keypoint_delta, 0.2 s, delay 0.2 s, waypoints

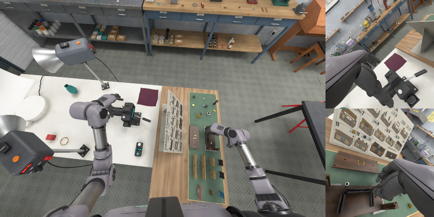R 371 855 135, -1 100 0, -81 0 59, 17, tips 15 31 125, 22 63 125, 5 62 125, -11 40 64, -27 38 57. L -286 620 251, 0 100 0, -29 0 -96, 96, tips 15 12 123, 26 -105 124, 5 -106 125, -16 -106 122, -40 -102 103. Base. Head -3 69. Camera 939, 0 93 36, 100 0 0

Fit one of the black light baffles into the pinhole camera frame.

R500467500505499497497499503t500498500i500502500m500501500r500499501l500499502 L500500500501500500499500500 B500500500
